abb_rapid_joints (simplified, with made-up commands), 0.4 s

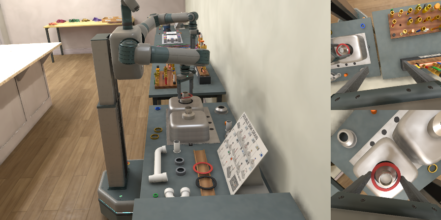R joints 82 -8 -109 98 -100 74 -20, 415 168 172, 0 0 -100, -78 -63 0, 106. L joints 118 75 -109 108 99 -95 32, 504 501 428, 0 0 -100, 0 100 0, 128. Torso joints 785. Base. Camera 275 -1852 984, -1 91 -42, 100 -1 -4
T_ROB_R: MoveAbsJ [82.5,-8.2,-109.1,97.9,-100.4,73.5,-20.0], v10, fine, tool0;
T_ROB_R: g_MoveTo 106.2;
T_ROB_L: MoveAbsJ [117.5,75.4,-109.1,107.8,98.6,-95.1,31.7], v10, fine, tool0;
T_ROB_L: g_MoveTo 128.0;
Set_torso [785.0];
Set_base [0.0,0.0,0.0];

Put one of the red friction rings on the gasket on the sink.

T_ROB_R: MoveAbsJ [82.3,-8.1,-109.3,98.0,-100.8,73.4,-19.8], v10, fine, tool0;
T_ROB_R: g_MoveTo 105.8;
